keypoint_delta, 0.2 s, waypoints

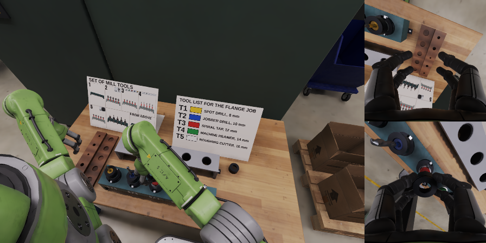R -111 654 261, 1 100 0, 78 0 62, 27, tips 20 -22 146, 18 22 146, -18 22 145, -18 -23 146. L -460 626 355, 0 100 -1, -100 0 -8, 50, tips 18 33 147, 18 -33 146, -18 -33 147, -18 33 147. Base. Camera 882, 0 79 62, 100 0 0

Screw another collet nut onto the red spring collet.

R501534500512500507484501494t499520492i502470488m502469486r502532485 L500500500496500500505500501i500499500m500500500r500500500 B500500500
